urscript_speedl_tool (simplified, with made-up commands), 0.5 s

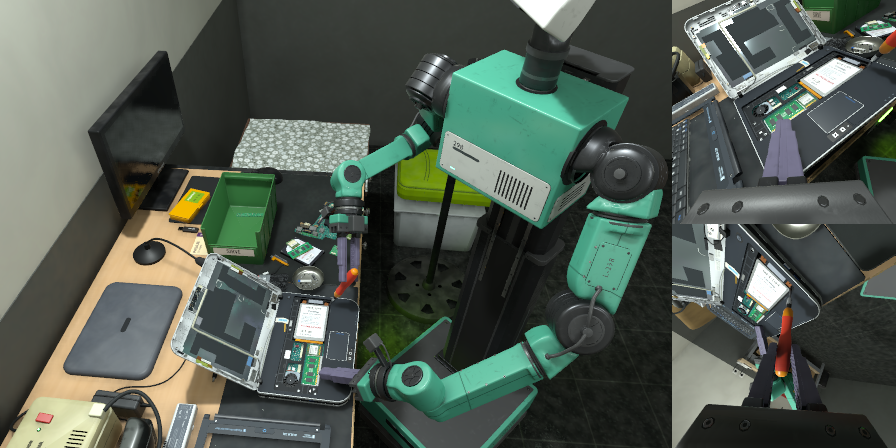R 37 836 728, 0 66 -75, 85 40 35, 20. L -10 919 535, -73 54 41, 57 17 80, 0. Camera 963, 1 68 73, 100 -1 0

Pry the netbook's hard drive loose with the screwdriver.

right: speedl(in_tool([-0.003, 0.012, 0.005, 0.05, 0.06, -0.08]), a=5)
right: rq_move(254)
left: speedl(in_tool([0.000, 0.000, 0.000, 0.00, 0.00, 0.00]), a=5)
left: rq_move(254)
